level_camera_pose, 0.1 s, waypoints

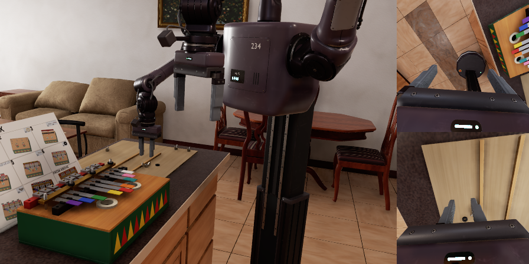R -192 453 1443, 0 100 0, -95 0 32, 34. L 2 137 760, 0 100 0, -63 0 78, 110. Base. Camera 548, 1 24 97, 100 -5 0
R452613611500600500405500532034 L501534440500600500437500578110 B500500500

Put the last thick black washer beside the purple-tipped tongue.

R456617622500600500405500532034
